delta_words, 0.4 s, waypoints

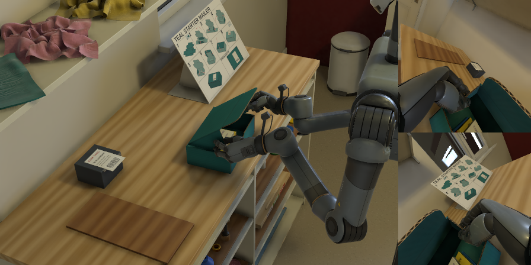R 100 1133 1665, -96 29 -6, -3 13 99, 1, tips 16 36 123, 24 54 126, 6 55 124, -14 43 57. L 11 1132 1454, -60 31 74, 74 -13 65, 2, tips 15 -36 123, 24 -55 126, 6 -55 126, -14 -43 56. Base. Camera 1248, -3 60 80, 100 5 0

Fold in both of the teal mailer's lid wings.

R left 4 down 10 near 2 ccw 1 tipright 1 close 1t504518494i499486494m500494497r500500500 L down 6 away 4 cw 1 tipright 1 close 2t506481493i499514495m500512494r500500500 B500500500
